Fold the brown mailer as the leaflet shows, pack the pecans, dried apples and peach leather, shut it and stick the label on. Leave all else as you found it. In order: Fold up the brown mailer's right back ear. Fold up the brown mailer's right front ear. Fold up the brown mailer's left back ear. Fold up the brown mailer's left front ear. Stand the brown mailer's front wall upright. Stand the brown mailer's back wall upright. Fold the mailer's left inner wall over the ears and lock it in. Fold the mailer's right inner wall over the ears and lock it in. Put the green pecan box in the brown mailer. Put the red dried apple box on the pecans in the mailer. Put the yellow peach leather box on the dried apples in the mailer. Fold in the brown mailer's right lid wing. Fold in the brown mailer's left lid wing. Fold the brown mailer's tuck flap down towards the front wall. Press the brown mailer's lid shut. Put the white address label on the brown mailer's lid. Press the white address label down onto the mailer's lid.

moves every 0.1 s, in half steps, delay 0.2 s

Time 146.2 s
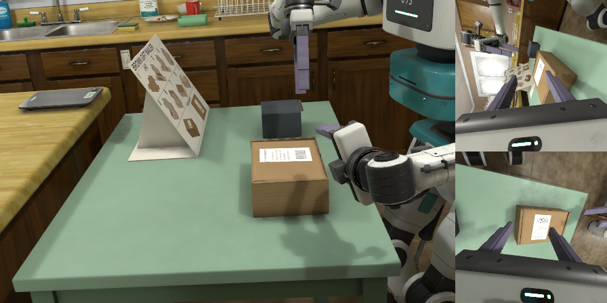C522 R535590555496593463497463407090e534564646 L540599489484520597532594486070e622575443

done
